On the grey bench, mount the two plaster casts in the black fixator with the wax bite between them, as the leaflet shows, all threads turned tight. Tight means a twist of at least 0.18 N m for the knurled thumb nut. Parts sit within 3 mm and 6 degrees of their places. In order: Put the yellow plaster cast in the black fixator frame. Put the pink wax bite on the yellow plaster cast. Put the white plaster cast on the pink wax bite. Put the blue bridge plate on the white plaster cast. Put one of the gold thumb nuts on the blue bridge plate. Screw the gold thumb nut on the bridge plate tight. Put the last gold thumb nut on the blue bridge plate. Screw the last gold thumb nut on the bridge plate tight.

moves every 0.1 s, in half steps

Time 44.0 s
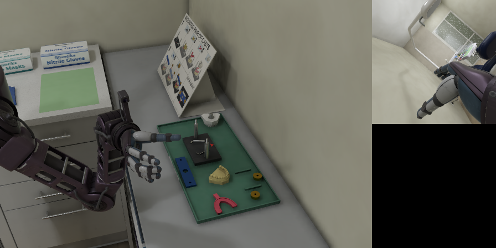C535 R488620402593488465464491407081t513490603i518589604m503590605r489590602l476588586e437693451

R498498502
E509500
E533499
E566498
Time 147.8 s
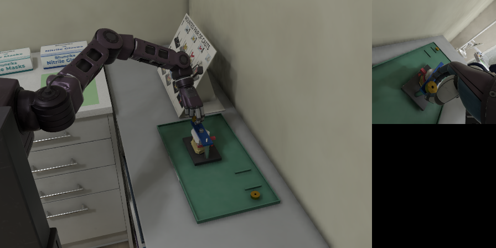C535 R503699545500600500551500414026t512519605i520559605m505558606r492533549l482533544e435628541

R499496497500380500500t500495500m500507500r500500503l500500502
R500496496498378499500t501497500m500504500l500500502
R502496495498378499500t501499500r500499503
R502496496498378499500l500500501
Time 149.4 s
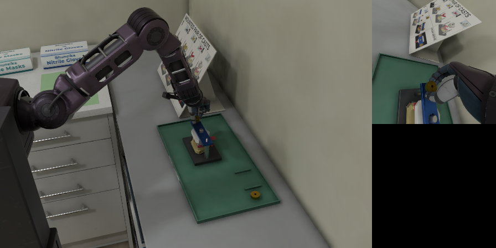C535 R503699545500600500537500593022t512523604i520557605m505556605r491534554l482533549e472598498

R496498498500532500500t502513496l501500498e453492567
R496498498500566500500t502514496i499492498m500492497r500500498l501500498e406494622
R496498500501592498500r500500498
R497498501501606498500r500500498l500500498
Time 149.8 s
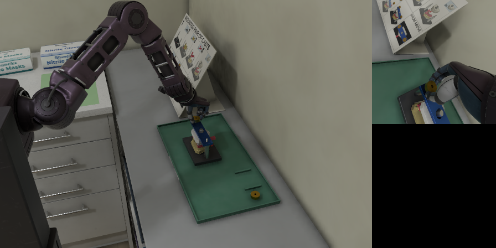C535 R503699545500600500574500567021t512523604i520557605m505556605r492534552l482533547e458597516

R498498499501616498500r500500498l500500498
R500498500501620498500
R500498500501622498500t502515496m500494498r500501498l500501498
R499498502501622498500e420572561
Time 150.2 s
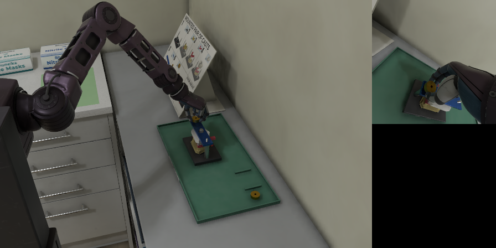C535 R503699544500600500600500493021t512522604i520556605m505554605r492534549l482534544e437605533

R497498501500622500500
R497500501502624501500t503516495m500496498r500501498l500501499
R499500502501622498500
R500498500501622498500
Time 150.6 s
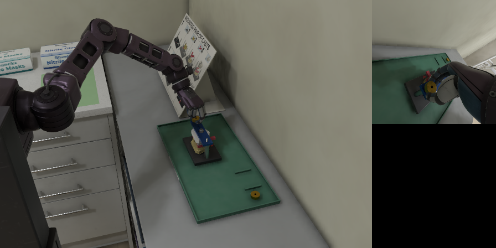C535 R503699545500600500562500422020t510522604i520556605m505555605r492535547l482535543e431620540

R498498499500604500500t503510498i499496499m500497499
R499498497500562500500t501501500i500499500m500499500r500500501
R499498497500508500500t500498500i500502500m500501500
R499498497500446500500t501496500i500504500m500503500
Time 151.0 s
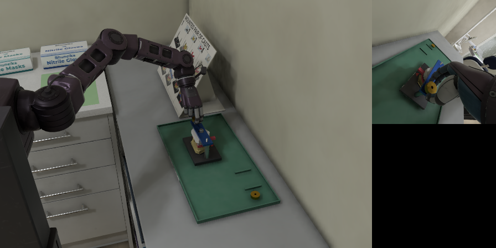C535 R503699545500600500536500407024t510520604i520557605m505556605r492535548l482535543e438628540

R498498499500402500500t502495500i500506500m500507500r500499501l500500501
R498498499500382500500t502496500m500507500r500500502l500498502
R497496497500378500500t502498500m500505500r500499505l501497503
R499498497500378500500l501499504
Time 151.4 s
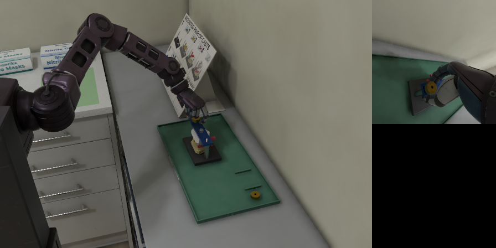C535 R503699545500600500591500459034t512516604i520562605m505563605r492534551l482533546e430616540

R499498497501378498500l500500503
R499498497501378498500r500500503l500500502
R496498498500378500500r500500502
R496500500500380500500l500500501
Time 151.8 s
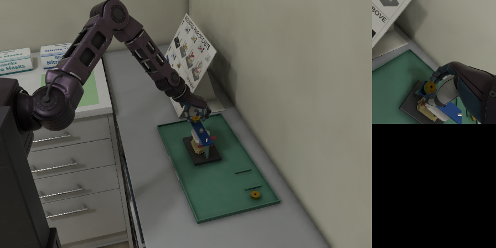C535 R503699545500600499592500539034t512516604i520562605m505563605r492534555l482533548e443601529

R496500500502384501500t500505500i500495500m500496500r500500501l500500502
R496500498502396501500
R497498497502410501500m500496500
R499500497500430500500t500504500i500495500m500496500e595512380
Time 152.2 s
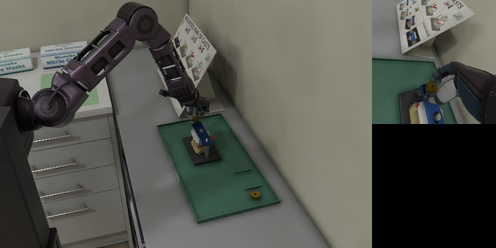C535 R503699545500600500547500588026t513520604i520558605m505559605r492534555l482533550e465596508

R499500497500460500500t500504500i499500500m500496500
Ri500501500m500496500
Rt500501500i499497500m501500500
Rt500506499i499493499m500497499r500500499l501500499
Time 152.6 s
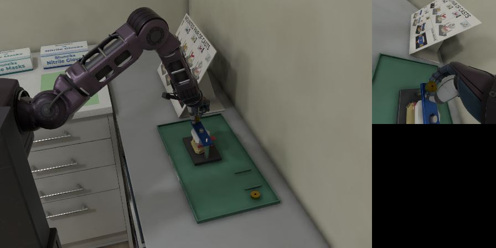C535 R503699545501600500537500593023t513522605i520558606m505558605r492534555l482533550e472598498

Rt501510497i499491498m500495498r500500497l501500498
hold
R499500497500518500500t501511497i499492498m500494498l501500498e477496536
R499498497500552500500r500500498l501500498e426492603
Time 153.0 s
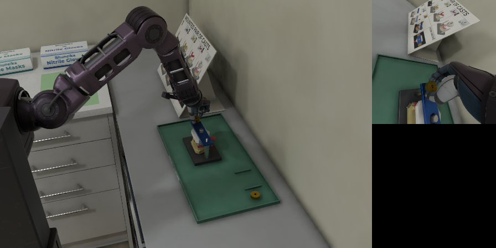C535 R503699545500600500544500590021t513523604i520557606m505557605r492534553l483533548e471597500

R498498499500582500500t501511497i499491498m500494498r500500498
R497498501498604499500t500513497m500493498r500500498l500500498
R498498499501614498500t500511497i499492498m500495498r500500498l500500498
R499498497501618498500t501513496m500495498r500500498
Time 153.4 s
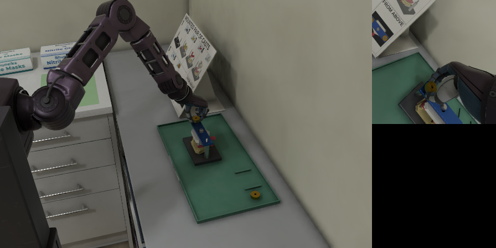C535 R503699545500600500592500540021t512522604i521556606m505556605r492533550l483533545e449599525

R499498497501620498500t502515496i498492498m500494498r500500498l500500498
R499498497500622500500t502517495i498491497r500501498l500501499
R499498497500622500500l500501499e435580552
R499498497500620500500
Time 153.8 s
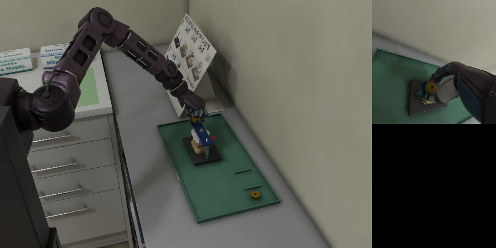C535 R503699545500600500591500459021t512522604i520555605m505555605r492534548l482534544e431611538

R496500498500620500500r499501499l500501499
R499498497500618500500
R499498497500614500500t502514496i499493498m500495498
R499498497500580500500t501505499i499497499m500498499r501500500
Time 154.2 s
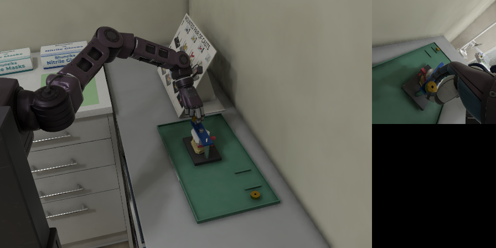C535 R503699545500600500536500407021t512523604i521556605m505556605r491535548l482534543e435626540

R500498496500530500500t500499500i500501500m500501500l500499501
R500498496500466500500t500496500i500503500m500502500
R499498497500416500500t501495500i500505500m500504500e450454509
R497498497498386499500t501495500i500506500m500506500r500498502l500499503
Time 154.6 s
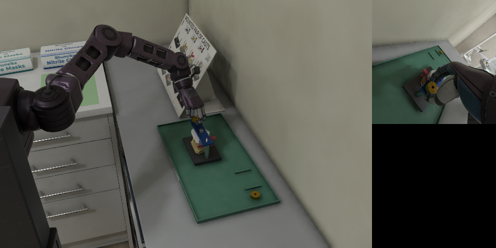C535 R503699545500600500552500415027t512519604i521558605m505558605r493535548l482534544e434625541

R497496497498378499500i499504500r499499505
R500496496498376499500t501499500m500502500
R500498496500378500500r499500503
R500498496500378500500r500500502l501500501
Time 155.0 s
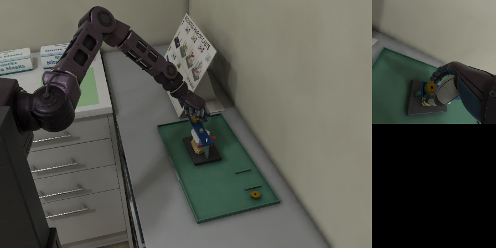C535 R503699545500600499600500490034t513516604i520562605m505562605r492533553l482533547e432610537

R498498499500378500500r500500502l501500501
R496498500500378500500l500500501
R496500500502380501500t500504500i500496500m500496500r500500502l500500503
R495500498502390501500t500505500i500495500
